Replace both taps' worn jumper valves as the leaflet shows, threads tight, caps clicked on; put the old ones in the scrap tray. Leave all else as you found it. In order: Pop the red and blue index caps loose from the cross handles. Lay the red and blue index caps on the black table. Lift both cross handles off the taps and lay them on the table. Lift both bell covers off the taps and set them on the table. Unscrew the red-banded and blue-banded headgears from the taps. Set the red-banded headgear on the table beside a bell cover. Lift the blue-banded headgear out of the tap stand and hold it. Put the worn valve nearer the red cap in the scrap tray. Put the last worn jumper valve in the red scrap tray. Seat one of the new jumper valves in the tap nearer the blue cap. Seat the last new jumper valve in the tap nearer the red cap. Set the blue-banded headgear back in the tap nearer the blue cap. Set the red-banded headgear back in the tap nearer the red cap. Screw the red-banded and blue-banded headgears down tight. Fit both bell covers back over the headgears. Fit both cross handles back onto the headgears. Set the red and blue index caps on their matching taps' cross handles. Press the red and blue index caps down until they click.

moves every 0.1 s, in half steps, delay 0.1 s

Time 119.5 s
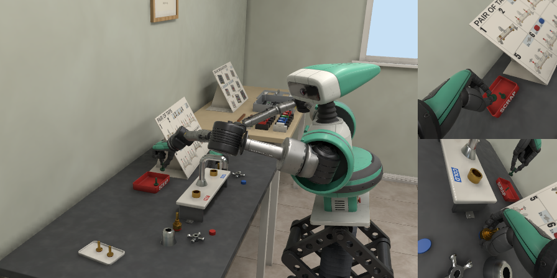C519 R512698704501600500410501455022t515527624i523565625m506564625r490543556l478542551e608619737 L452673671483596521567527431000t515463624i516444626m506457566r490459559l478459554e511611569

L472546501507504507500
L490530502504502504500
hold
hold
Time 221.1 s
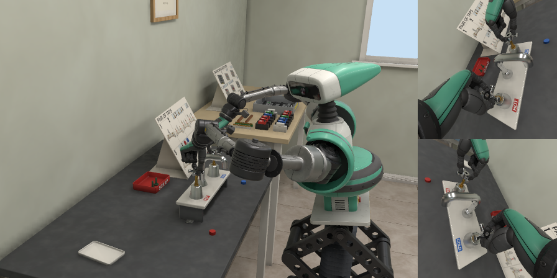C519 R506659671502600500410502456008t515530624i516561625m507545563r490542556l478542551e595606732 L489657621501600501546500411008t515470624i515439626m507455563r490457556l478458551e525606519

R500512500 L500512500
R501510501 L500512500
R501506501
hold
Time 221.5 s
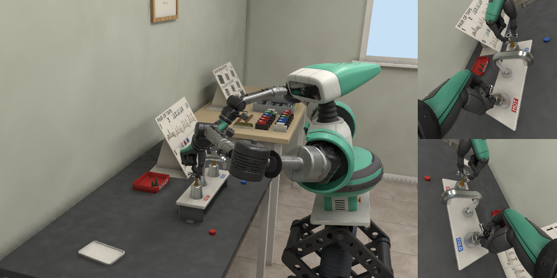C519 R506662671502600500410501456008t515530624i516561625m507545563r490542556l478542551e595607732 L489660621501600501546501411008t515470624i515438626m507455563r490457556l478458551e525607519

L501502499
hold
R501500499 L501502499
R501508499 L501510499
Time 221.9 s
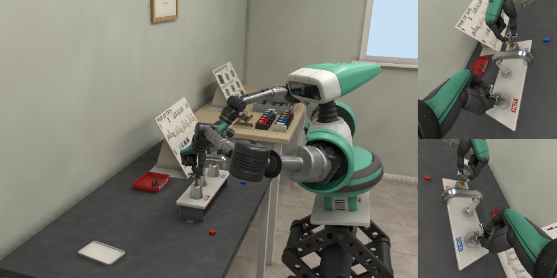C519 R506662671502600500410501456008t515530624i516561625m507545563r490542556l478542551e595607732 L489660621501600501546501411008t515470624i515438626m507455563r490457556l478458551e525607519

R500518500 L501520499
R499522499 L500522497
R500520497 L500520497
R501516499 L500516497
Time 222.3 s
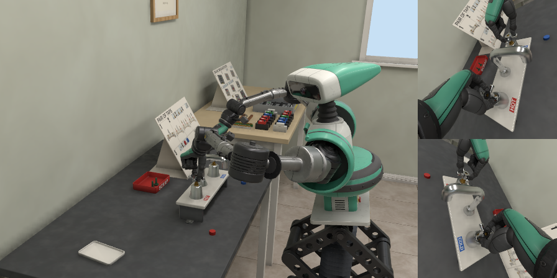C519 R506666671502600500410502456008t515530624i516561625m507545563r490542556l478542551e594608732 L489664621501600501546500411008t516469624i515438626m507455563r490457556l478458551e525608519

R501512499 L500514497
hold
hold
hold
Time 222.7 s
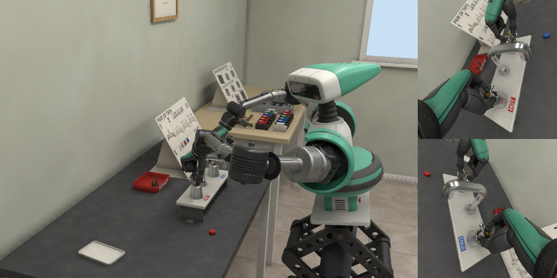C519 R506668671502600500410501456008t515530624i516561625m507545563r490542556l478542551e594609733 L489666621501600501546500411008t516469624i515438626m507455563r490457556l478458551e524609519

Rt501507498i501493498 Lt500494499i502508498
Rt501500500i500499500 Lt500501500i500501500
R499498499t500499500i500501500 L499498499i500499500
R499492499t500499500i500501500 L499492499t500502500i499499500
R500470500t500499500i500502500e504488498 L499472499t500502500i500499500
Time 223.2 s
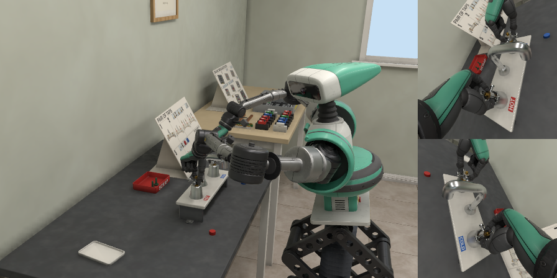C519 R506668671502600500410502456011t515528624i516563626m507545563r490542556l478542551e594609732 L489666621501600501546500411010t516471624i515436626m507455563r490457556l478458551e524609519

R503448500t500498500i500503500e510478498 L501448496t500503500i500498500
R513432507t500493500i499508500m500498503r500500503l500499503 L508430488t500507500i500492499m500502503r500502504l500502503
R526434513t500494500m500499503r500499504 L513430477t500505500i500493499m500502505r500501503l500501503e520482481
R543470524t500497500m499498507r500497505l501498506 L520466455m500501508r500502507l501502506
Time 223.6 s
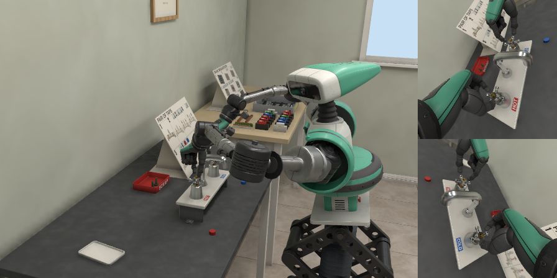C519 R506660671501600500410501456014t515527624i516565626m507545563r490542556l478542551e596606732 L489658620501600501546501411013t516473624i515434626m507455563r490457556l478458551e526607517

R559516533m499499507r500499505 L526514437i500499500m500500506r500500504l500500504
R565558539m500500506r500500504l500500503 L530554430m500499505r500500504l500500503
R564578537500498500500m500500502r500501503l500500502 L531576428m500500503r500500502l500500502
R562588536m500500502r500500502l500500502 L530588430r500500502
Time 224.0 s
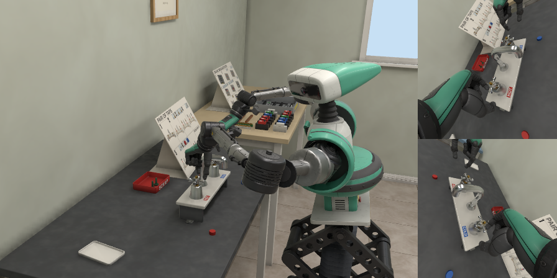C519 R518660678501600500410501456020t515522624i515572626m506543572r490540563l479540557e609611736 L495657608500600501546501411020t516477624i515428625m507457572r490459563l478460557e535611506

R561590534m500501502r500500502 L529590434
R561592534m500501502 L527592438r500501501l501500501
R556590533l500499501 L526592442r500501501
R546580527 L521584454l501501501
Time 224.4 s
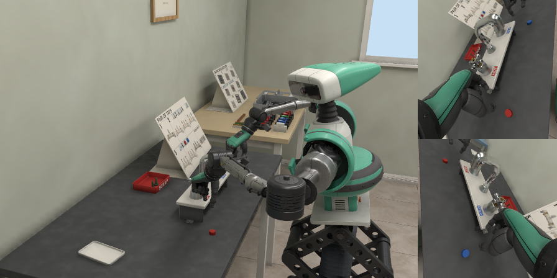C519 R531679686501600500411501455021t515522624i515572626m506543574r490541566l479540559e626622738 L501677593500600501546501411020t516477624i515428626m507457574r490459565l478460558e548623495

R533566520 L513568468r500500501
R517540511 L505540486m500499501
R504514504 L501516496
hold
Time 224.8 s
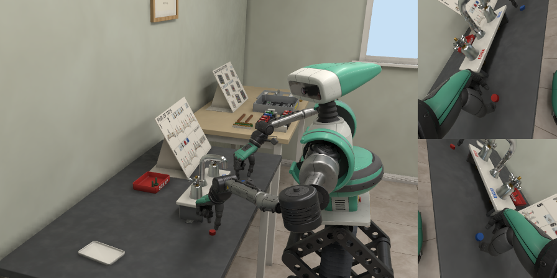C519 R539693690501600500411501455021t515522624i515572626m506544574r490541566l478539560e635627736 L504691586501600501546501411020t516477624i515428626m507457574r490460566l479461559e555627492

R500500500
hold
hold
R501514499 L500516500
R503530497 L501530499
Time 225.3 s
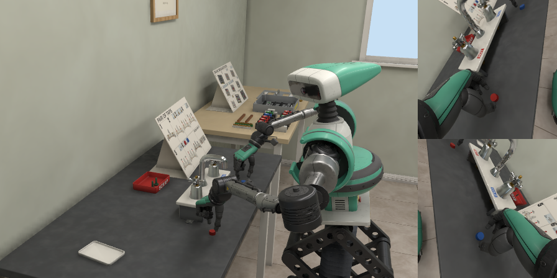C519 R539694690501600500411501455021t515522624i515572626m506544574r490541566l478539560e635627736 L504692586500600501546501411020t516477624i515428626m507456574r490460566l479461560e555627492

R501532499 L501532499
R500522500 L500524500
R501512501 L500512500
L501504499
